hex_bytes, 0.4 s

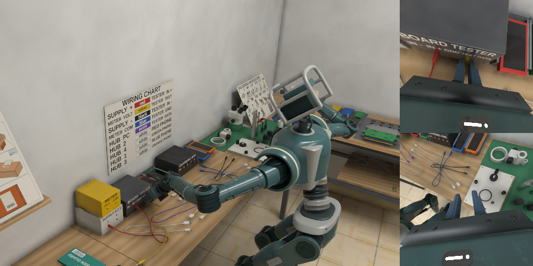R 449 828 1978, -67 74 -5, -7 1 100, 26. L -196 1047 1491, -56 75 35, 54 0 84, 10. Base. Camera 1087, 2 43 90, 100 -4 0

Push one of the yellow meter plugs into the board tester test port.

800800800800800800C38800800800800800800C6C800800800
